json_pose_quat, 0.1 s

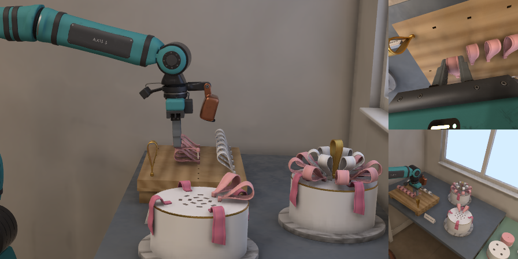R 556 -235 139, 6 -2 -100, 34 94 0, 23. Base. Camera 38 -1865 521, 32 93 -20, 95 -32 3
{"arm": {"position": [0.556, -0.235, 0.139], "rotation": [0.030, 0.173, 0.985, -0.005], "gripper": 0.023}, "base": [0.000, 0.000, 0.000]}

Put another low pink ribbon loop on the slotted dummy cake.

{"arm": {"position": [0.550, -0.266, 0.196], "rotation": [0.024, 0.287, 0.958, -0.007], "gripper": 0.020}}
